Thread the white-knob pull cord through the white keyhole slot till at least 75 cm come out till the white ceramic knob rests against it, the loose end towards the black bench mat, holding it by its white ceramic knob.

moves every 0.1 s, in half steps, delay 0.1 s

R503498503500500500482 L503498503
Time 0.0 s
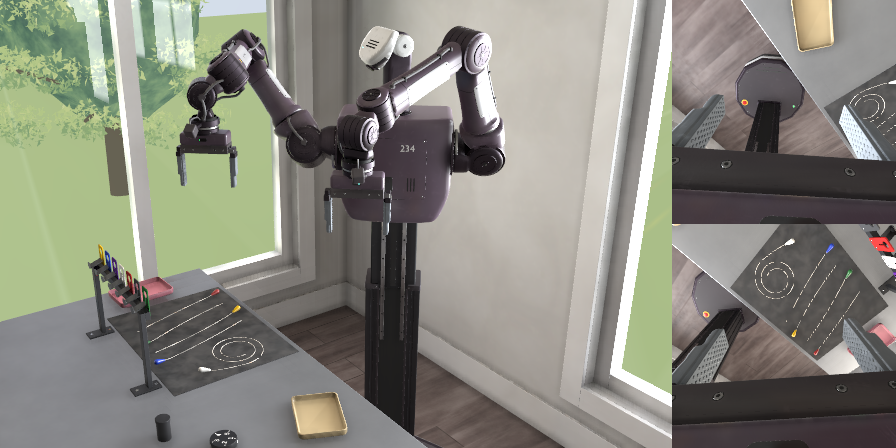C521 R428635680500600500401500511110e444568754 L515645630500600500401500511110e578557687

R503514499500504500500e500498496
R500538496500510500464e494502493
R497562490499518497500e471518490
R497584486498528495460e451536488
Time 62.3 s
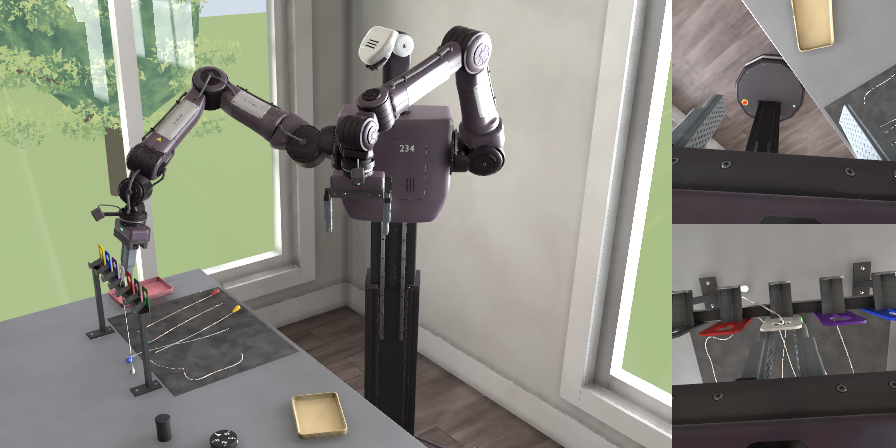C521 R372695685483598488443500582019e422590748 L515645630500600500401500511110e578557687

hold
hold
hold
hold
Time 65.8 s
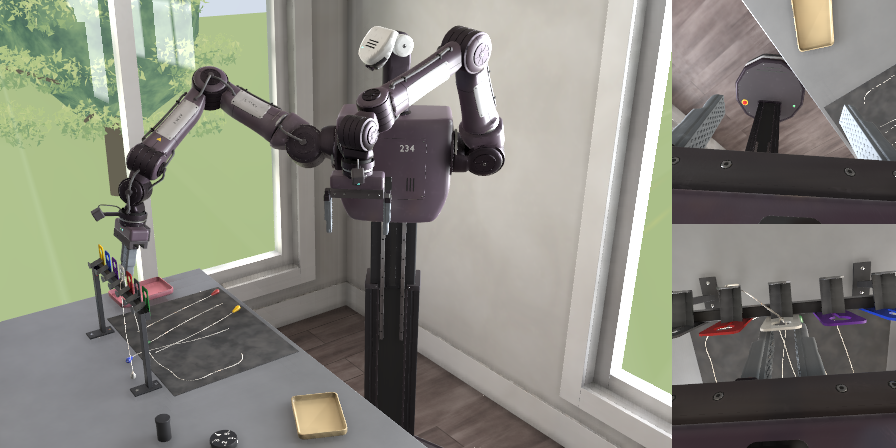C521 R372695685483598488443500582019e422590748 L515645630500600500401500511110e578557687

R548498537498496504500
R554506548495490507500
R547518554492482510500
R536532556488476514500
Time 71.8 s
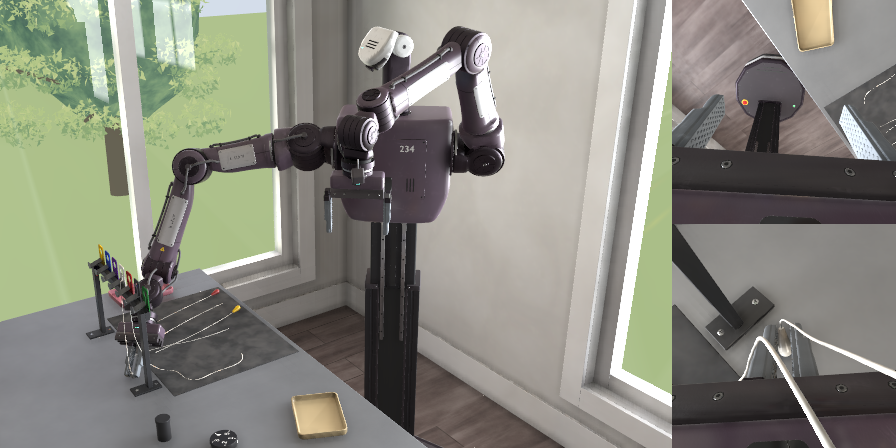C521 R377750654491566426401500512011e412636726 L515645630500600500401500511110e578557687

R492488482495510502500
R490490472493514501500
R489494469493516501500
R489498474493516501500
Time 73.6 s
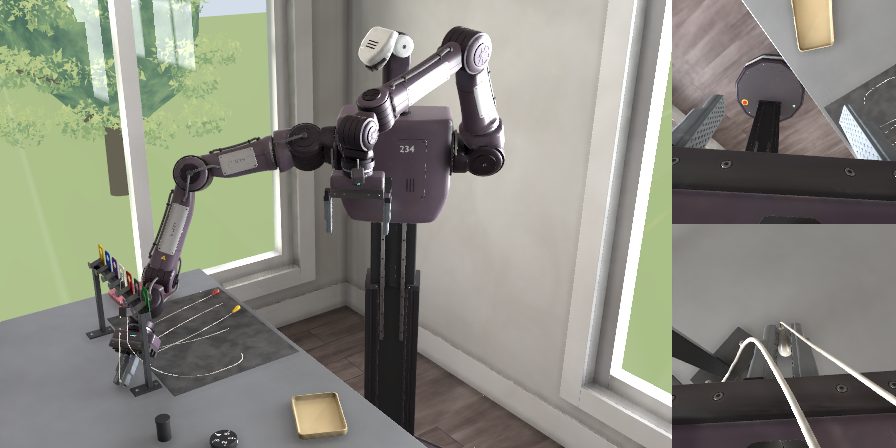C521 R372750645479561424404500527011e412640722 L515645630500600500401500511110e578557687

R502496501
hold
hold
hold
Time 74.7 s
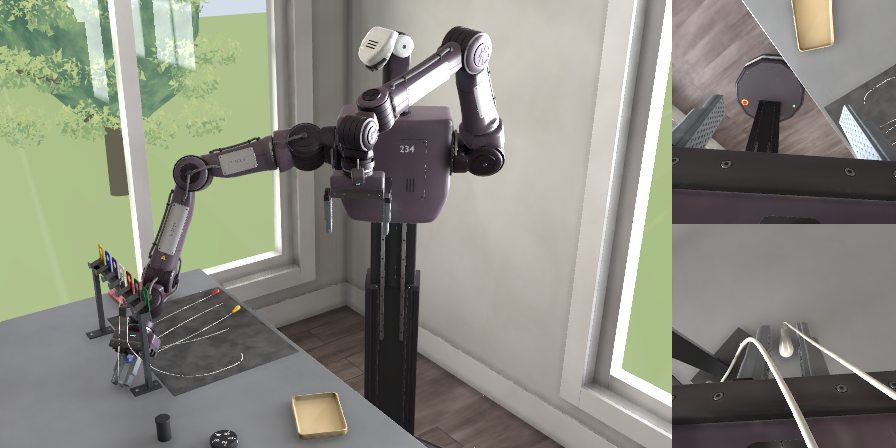C521 R372750644479561424404500527023e412640722 L515645630500600500401500511110e578557687

R513494538
R513490547
R508486553502498501500
R503482555504496500500
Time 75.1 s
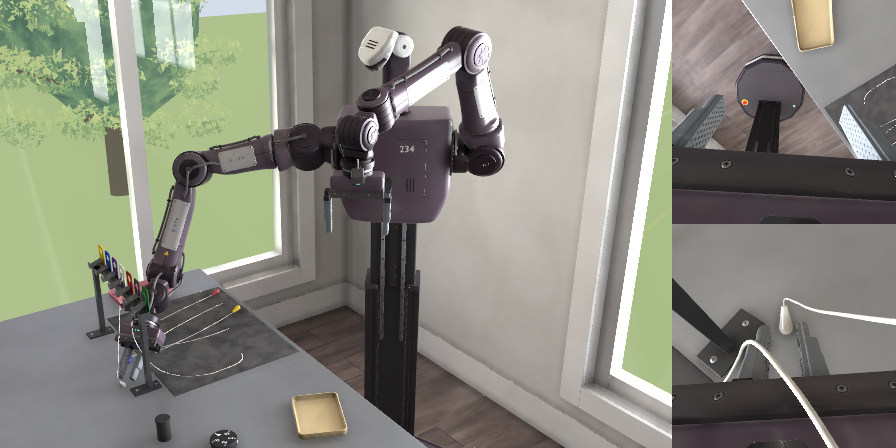C521 R375749652479561424404500527023e412637726 L515645630500600500401500511110e578557687

R499480556508494497500
R494480556510492497500
R493482555510492497500
R492486557512492498500
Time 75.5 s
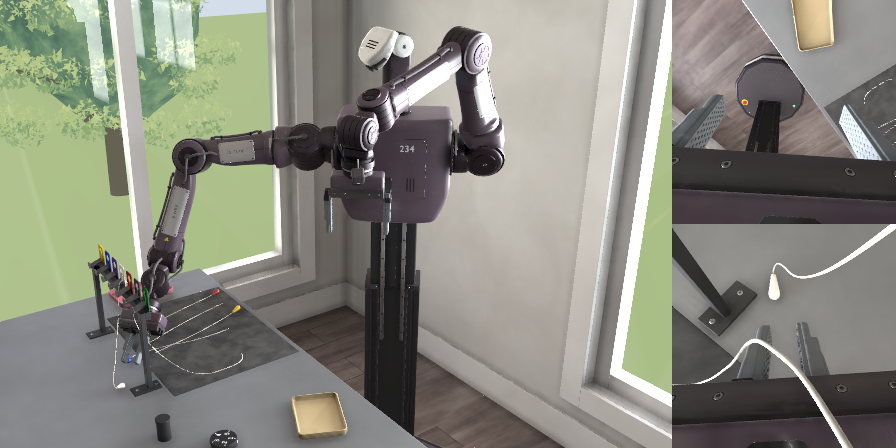C521 R374745664482565426403500523023e411630733 L515645630500600500401500511110e578557687

R490492556512492498500
R491496555510492497500
R491500548507494499500
R492500536504496500500
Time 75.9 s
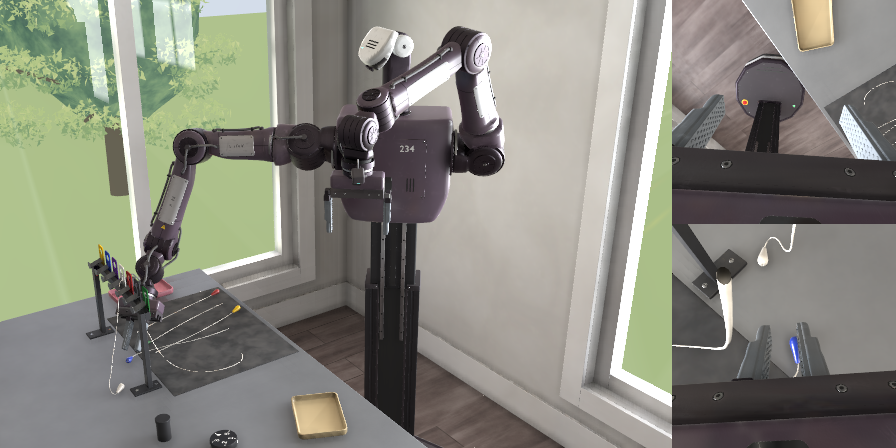C521 R372744676488571431402500517023e411626737 L515645630500600500401500511110e578557687

R499500519
R501498507
hold
hold
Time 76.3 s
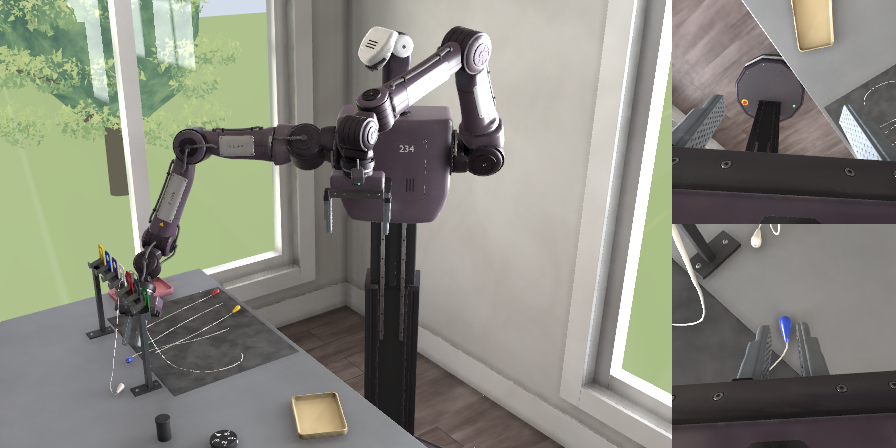C521 R370744681489573432401500515023e411625737 L515645630500600500401500511110e578557687

hold
hold
hold
hold
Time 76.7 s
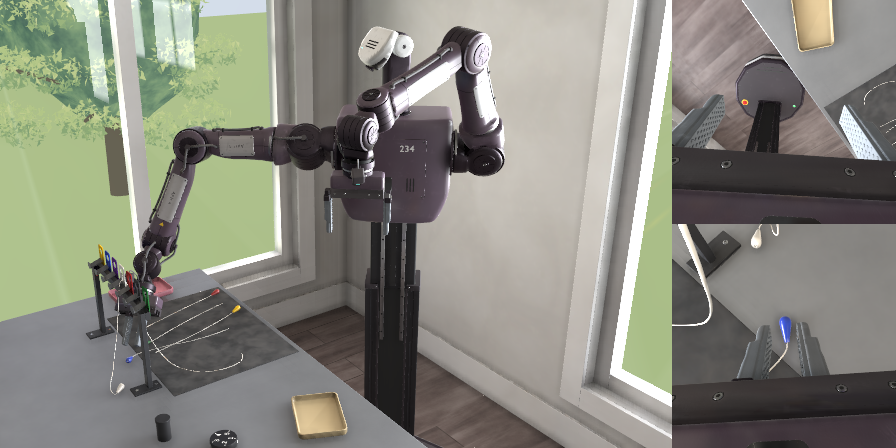C521 R370744681489573432401500516023e411625737 L515645630500600500401500511110e578557687

hold
hold
hold
hold
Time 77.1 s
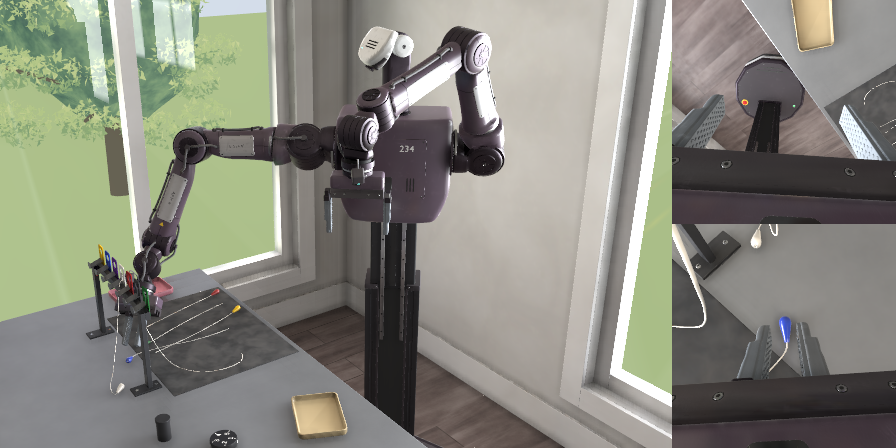C521 R370744681489573432401500516023e411625737 L515645630500600500401500511110e578557687

hold
hold
R500510489
R499524476
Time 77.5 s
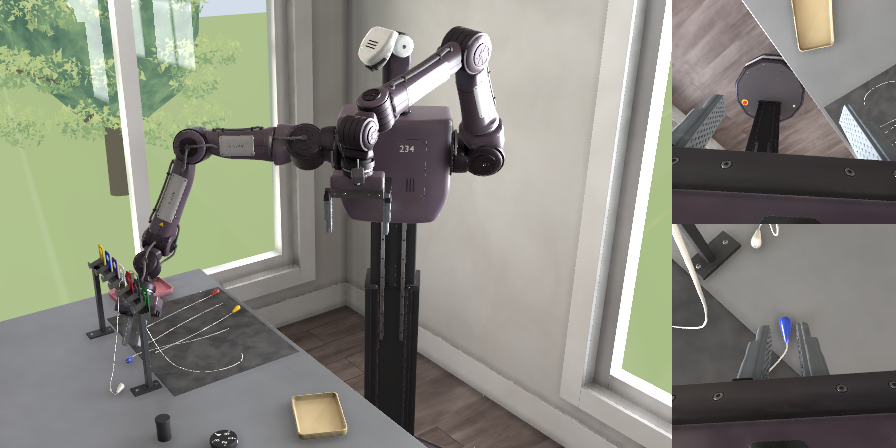C521 R370744681489573432401500516023e411625737 L515645630500600500401500511110e578557687

R498528473
R496524477
R500518485
R501510492
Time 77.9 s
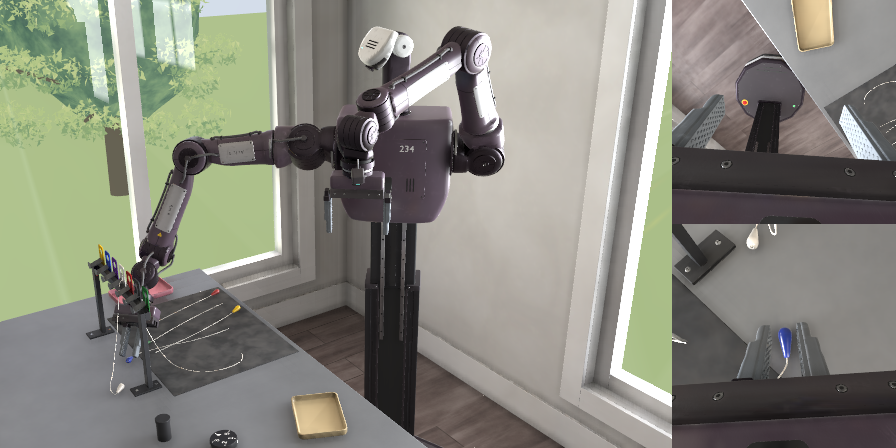C521 R369750675490573432401500515023e411632732 L515645630500600500401500511110e578557687

R501504498
hold
hold
hold
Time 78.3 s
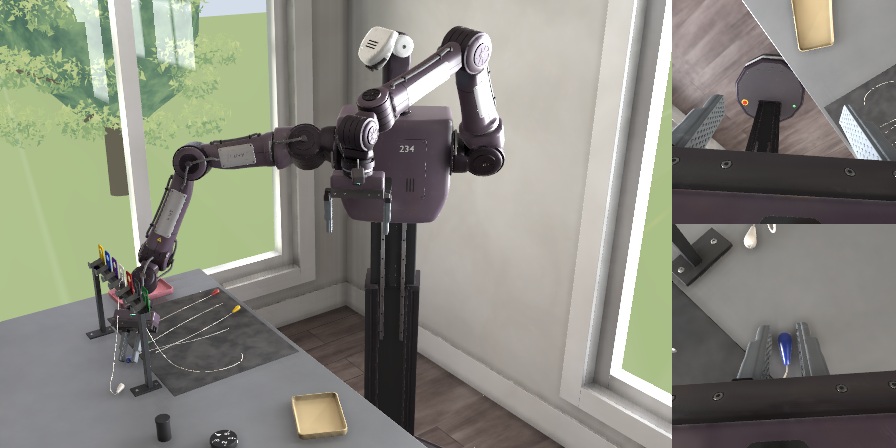C521 R369752674489573432401500516023e411634730 L515645631500600500401500511110e578557687

hold
hold
R502496501
R500496500
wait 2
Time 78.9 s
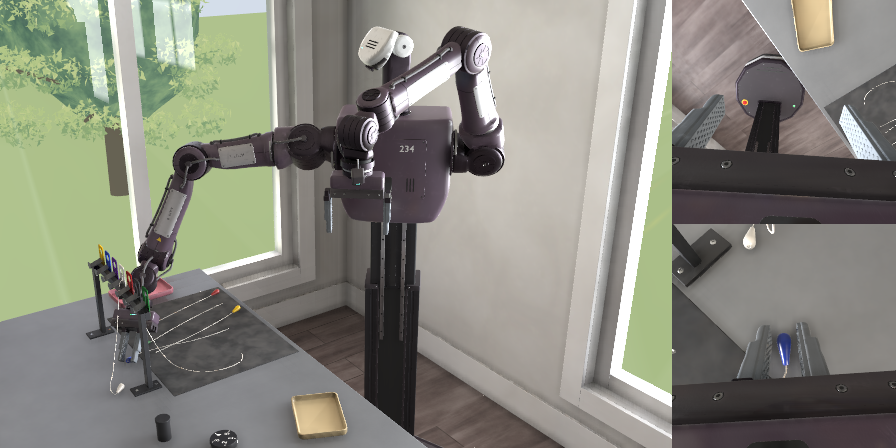C521 R369752674489573432401500516023e411634730 L515645630500600500401500511110e578557687

hold
R504498502500500500486
hold
hold
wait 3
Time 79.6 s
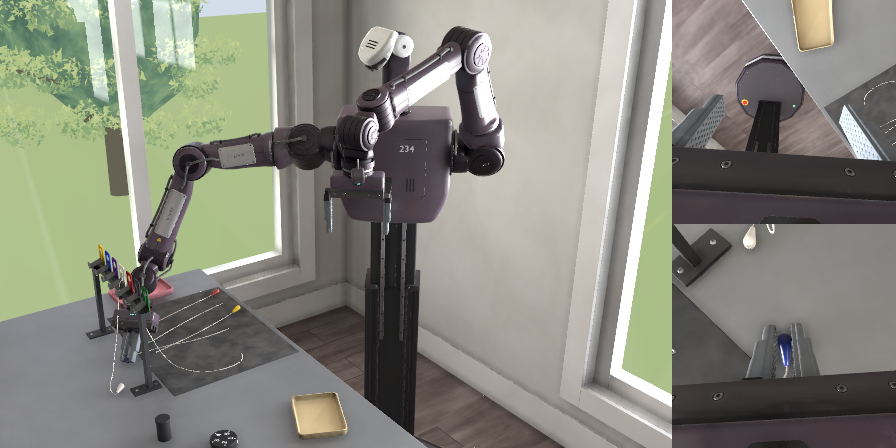C521 R369752674489573432401500516013e411634730 L515645630500600500401500511110e578557687

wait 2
R508486501500508500500
R515478500500518500500
R524478499500526500500
R529484497500530500500
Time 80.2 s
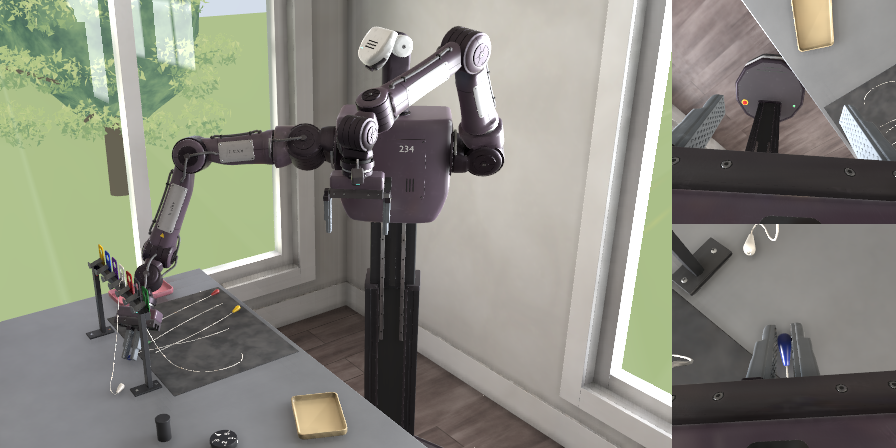C521 R371750674483573434403500525013e411630733 L515645630500600500401500511110e578557687

R529490497500532500500
R529494499500532500500
R529496499500532500500
R529498499500532500500
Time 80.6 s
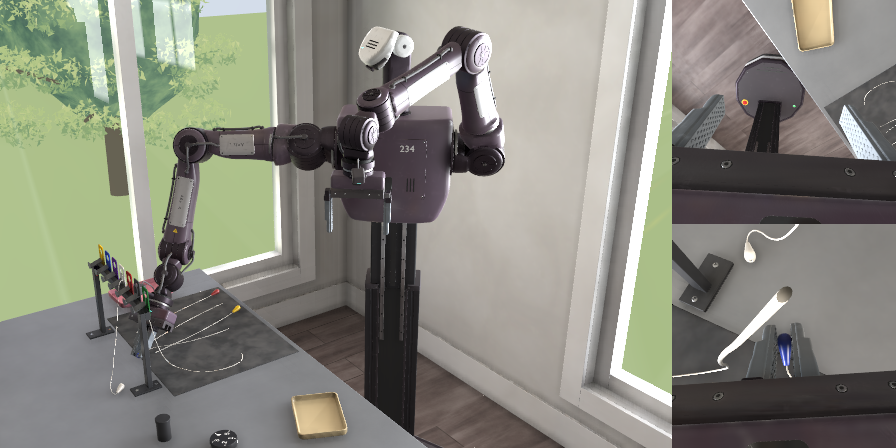C521 R377748673468573440412500547013e411626737 L515645630500600500401500511110e578557687

R530500500500532500500
R532500500500532500500
R533504498500526500500
R529508499500520500500
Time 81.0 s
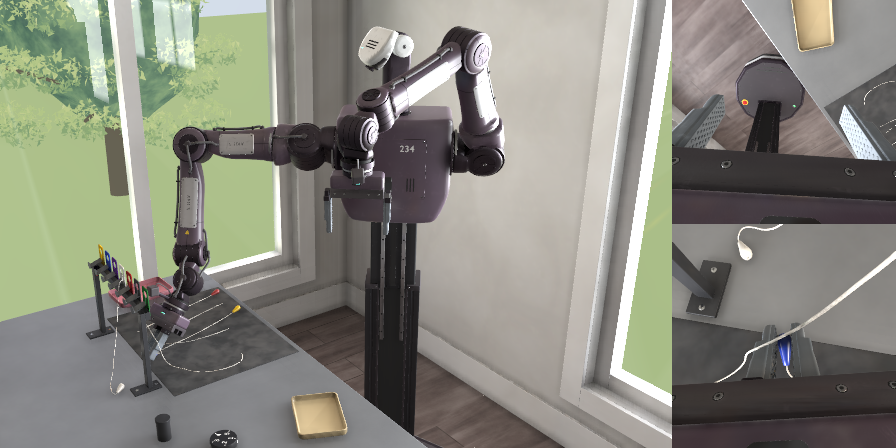C521 R383748672455573449426500567013e411625736 L515645630500600500401500511110e578557687

R520512499
R512512498
hold
R503500503
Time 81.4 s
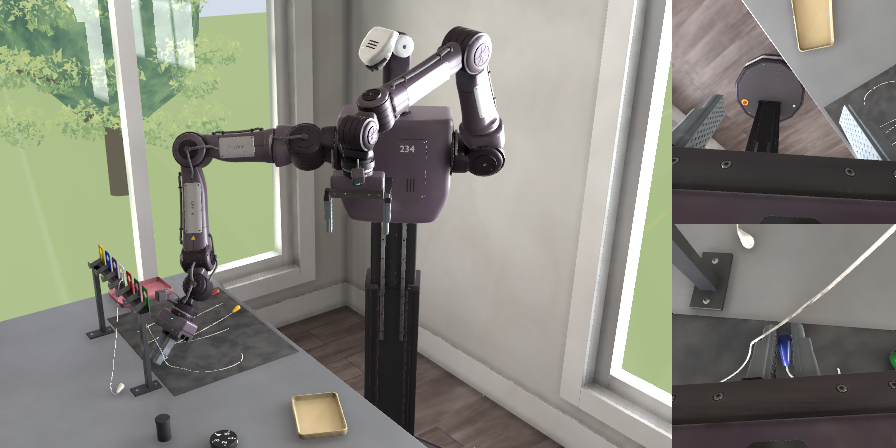C521 R387751672452573452430500571013e411628734 L515645630500600500401500511110e578557687

hold
hold
hold
hold
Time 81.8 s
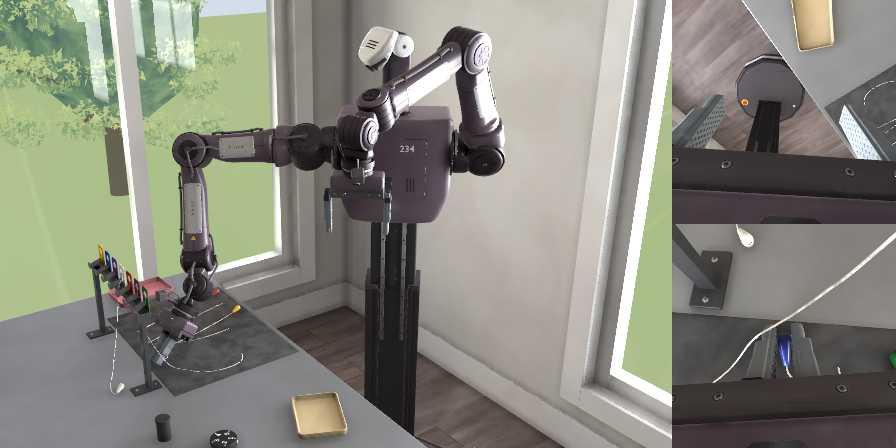C521 R387751672452573452430500571013e411628734 L515645631500600500401500511110e578557687

hold
hold
hold
R502496501499502502514
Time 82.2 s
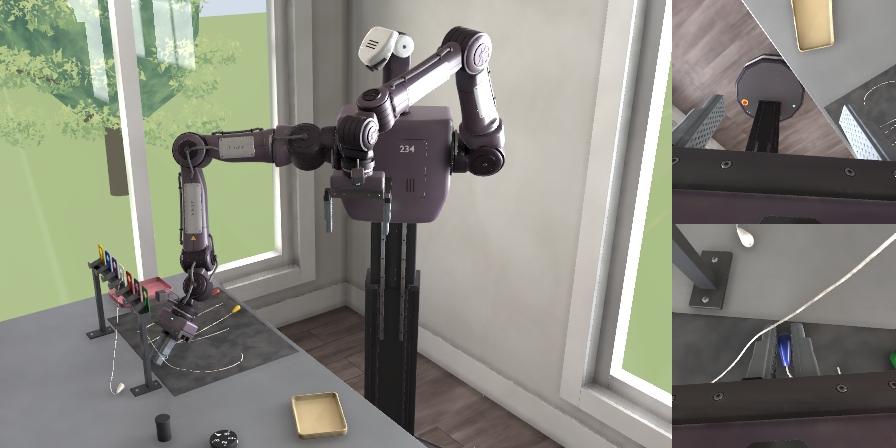C521 R387751672452573452430500571013e411628734 L515645630500600500401500511110e578557687

hold
R504498502500500500500
hold
hold
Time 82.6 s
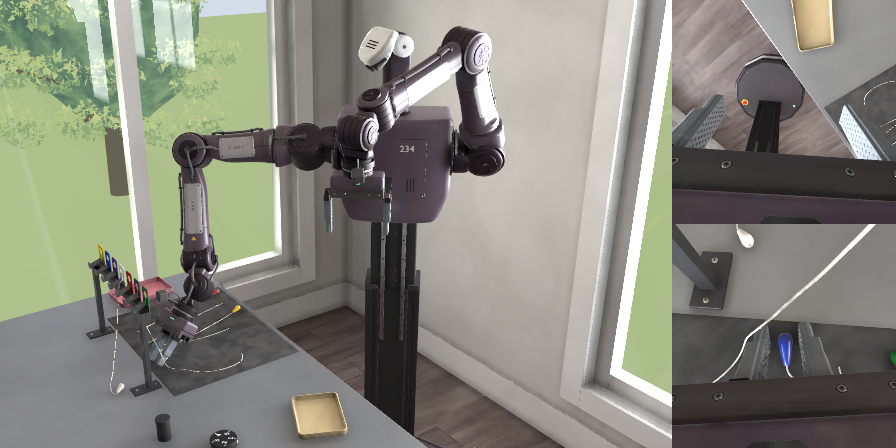C521 R387751672451573453430500572027e411628734 L515645630500600500401500511110e578557687

hold
hold
hold
hold
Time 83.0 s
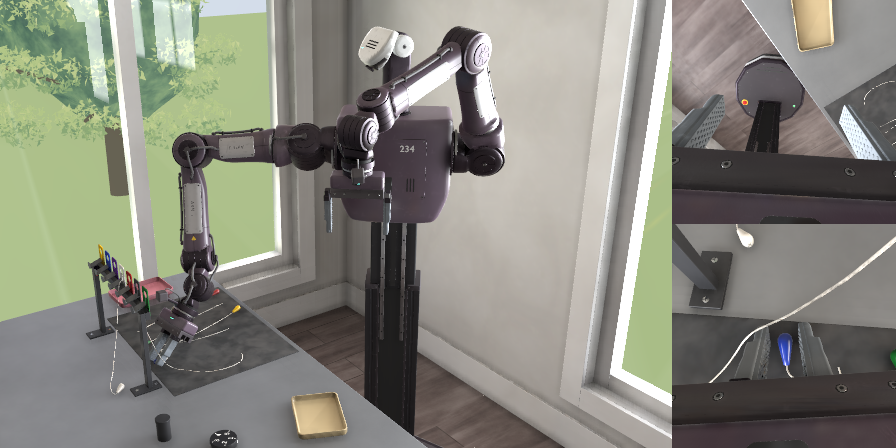C521 R387751672451573453430500572027e411628734 L515645630500600500401500511110e578557687

hold
hold
hold
hold
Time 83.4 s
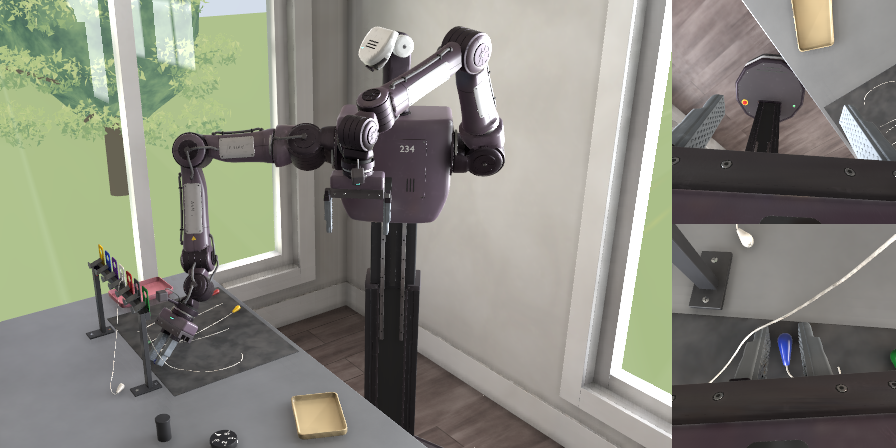C521 R387751672451573453430500572027e411628734 L515645630500600500401500511110e578557687

hold
hold
hold
hold
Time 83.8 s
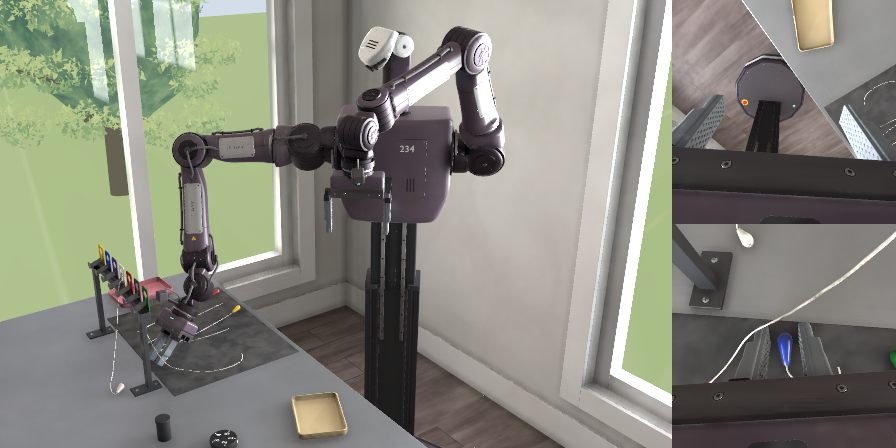C521 R387751672451573453430500572027e411628734 L515645630500600500401500511110e578557687

hold
R510480508500500500503
R520462519
R535448525501498503500
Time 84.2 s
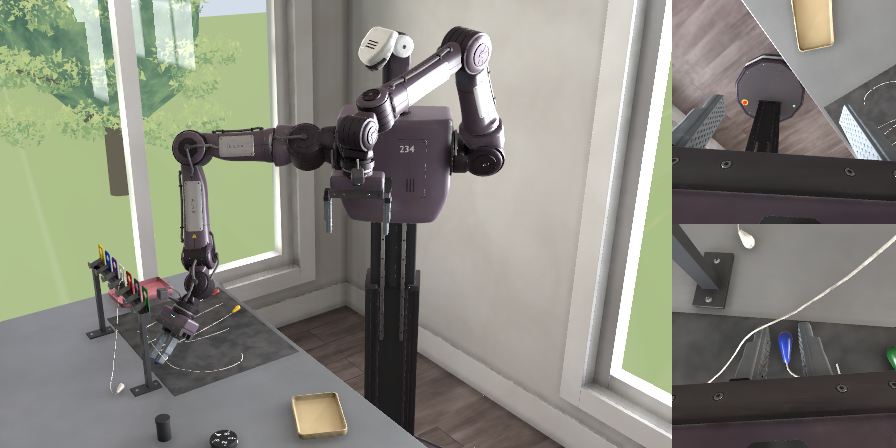C521 R388749673451573453430500572027e411627735 L515645630500600500401500511110e578557687

R545444523504492506500
R540454508514474519500
R529470486523458529500
R525480471527452535500
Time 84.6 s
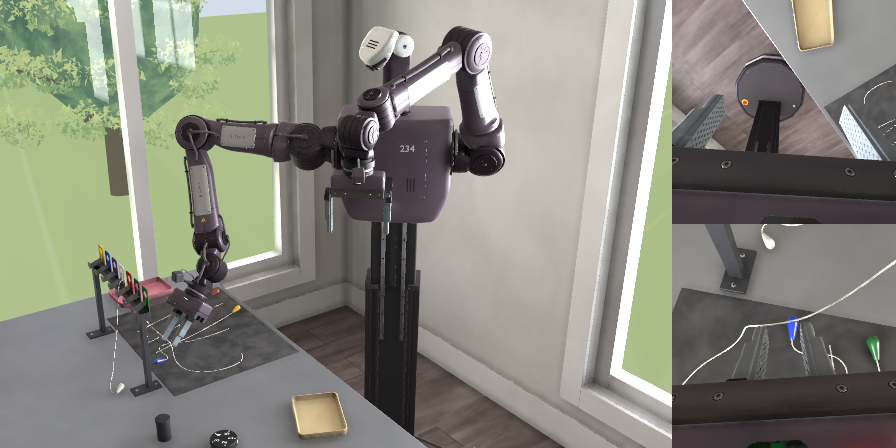C521 R396738676451572452422488561030e412619741 L515645631500600500401500511110e578557687

R523482464530452538500
R522482462530452538500
R522482462529454540500
R522482462529454540500
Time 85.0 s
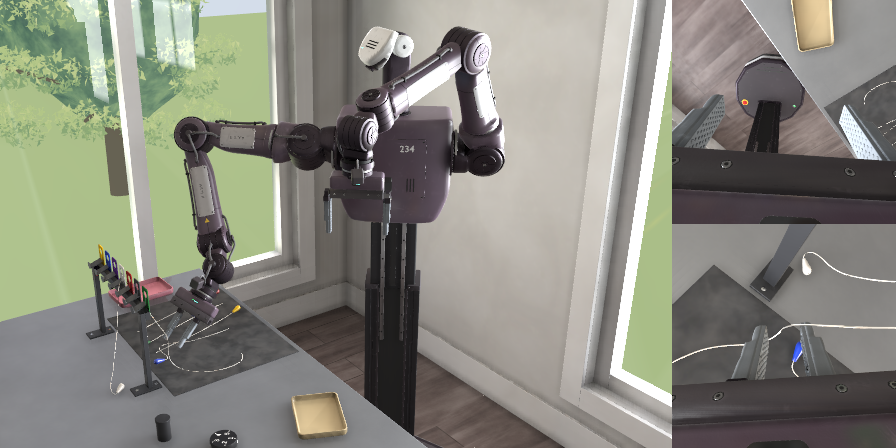C521 R400735667449569449414454524030e412620740 L515645630500600500401500511110e578557687

R521480459528454542500
R518482456530456543500
R517484453531460545500
R514484450531460545500
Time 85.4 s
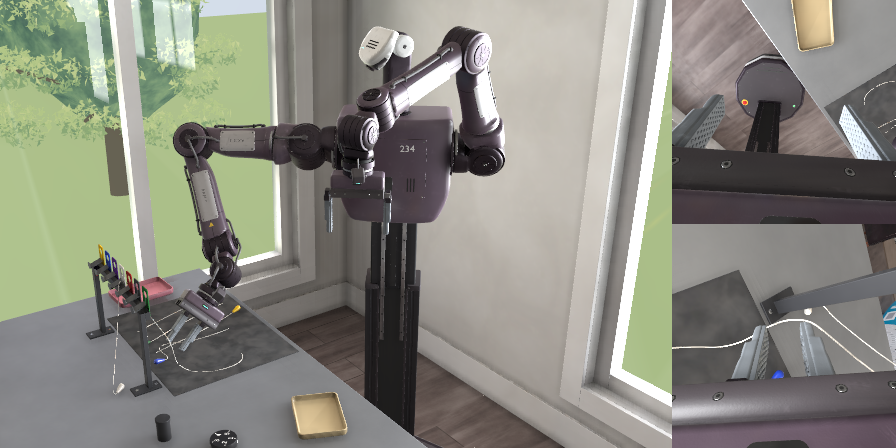C521 R404731657446565446432429483030e411624737 L515645631500600500401500511110e578557687

R513484451533462546500
R510482450532466548500
R507482447534470549500
R499484444538476550500e503534450
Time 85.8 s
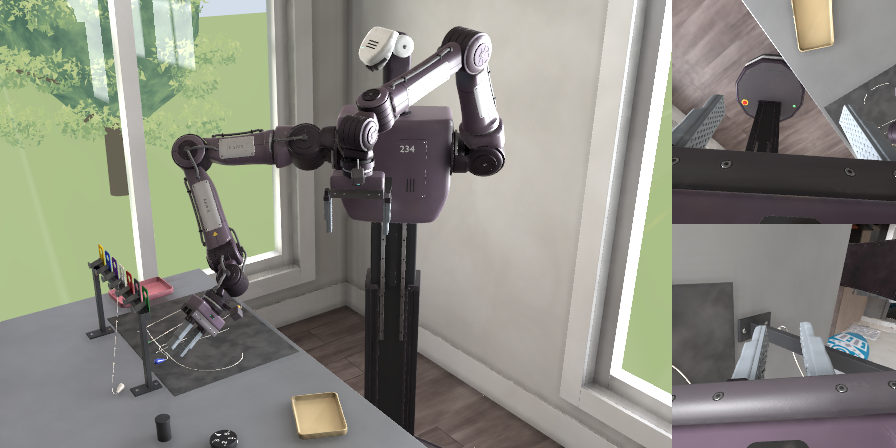C521 R406728646439558446469420449030e411630731 L515645630500600500401500511110e578557687

R492484441540480551500
R479482440544490550500
R470484447546502545500
R464480457538512535500
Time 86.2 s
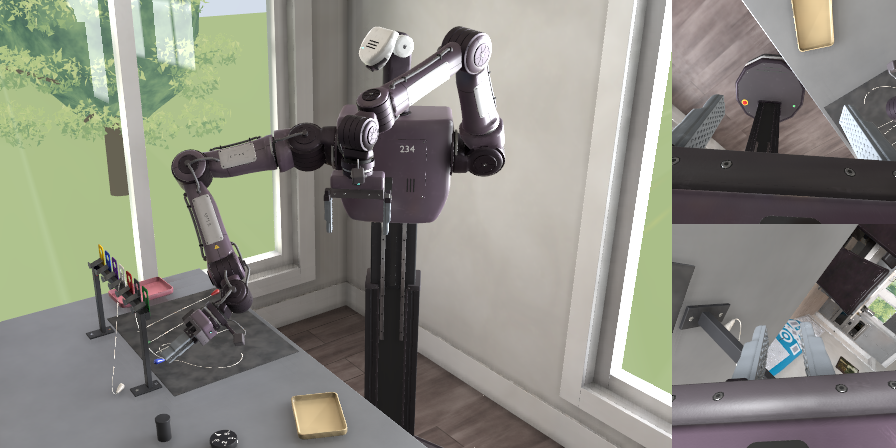C521 R403725632424549456504436423030e412638719 L515645630500600500401500511110e578557687

R461482473531520524500
R462486482529522518500
R457484489530528512500
R451480493527538507500
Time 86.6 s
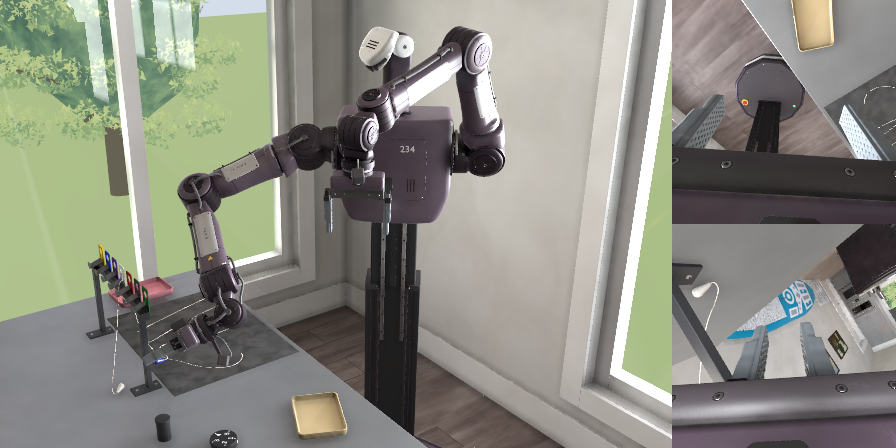C521 R394722626412542479501458409030e417651710 L515645630500600500401500511110e578557687

R449480503524544504500
R449472509522552498500
R447466519519560490500
R453466535515564485500
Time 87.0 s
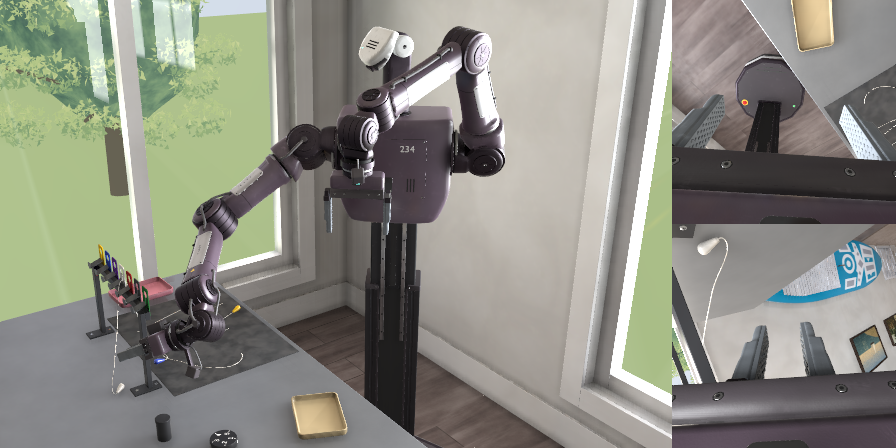C521 R381717627412543520467476409030e428665701 L515645630500600500401500511110e578557687

R464466546509564482500
R475468555506560479500
R483474558503554477500
R493484553502544479500
